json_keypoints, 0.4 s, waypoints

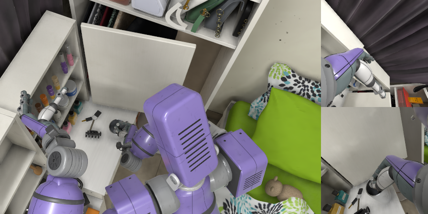R 462 54 126, 79 31 -52, 37 -93 0, 4, tips 16 33 124, 16 59 126, 6 45 63, -10 43 56. L 400 295 711, 86 -50 -11, -43 -83 36, 96, tips 15 12 123, 21 -106 124, 4 -106 125, -13 -107 122. Camera -61 283 1484, 35 -29 -89, -45 -89 12
{"right": {"points": [366.4, 15.9, 188.2, 457.3, 64.7, 125.8, 466.0, 42.6, 125.7], "thumb": [15.6, 33.1, 124.0], "index": [16.2, 58.6, 125.7], "middle": [6.5, 45.1, 62.8], "ring": [-10.1, 43.2, 55.5]}, "left": {"points": [296.7, 354.5, 724.8, 374.7, 246.6, 731.9, 424.9, 342.5, 690.3], "thumb": [15.0, 12.0, 123.1], "index": [21.1, -105.6, 124.2], "middle": [3.9, -106.2, 125.3], "ring": [-12.6, -106.9, 121.5]}}

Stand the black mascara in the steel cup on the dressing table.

{"right": {"points": [366.4, 15.3, 180.2, 457.9, 62.4, 117.6, 465.2, 43.8, 117.5], "thumb": [18.6, 44.1, 120.9], "index": [17.8, 48.3, 122.2], "middle": [6.5, 45.2, 62.9], "ring": [-10.1, 43.2, 55.4]}}
